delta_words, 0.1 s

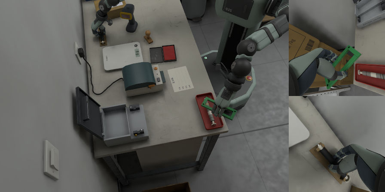R -347 1127 1097, 16 99 4, -96 17 -21, 18, tips 13 22 104, 18 53 105, 4 52 105, -11 51 103. L 233 974 500, 0 100 1, 57 -1 82, 43, tips 13 -12 105, 17 -68 105, 4 -68 106, -11 -67 102. Base. Camera 1153, -7 86 50, 100 8 0

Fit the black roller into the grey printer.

R right 0 close 8t500504500i500495500m500495500r500494499 L right 0 tipaway 0 close 15t500479496i499512499m501505499r500504499 B500500500
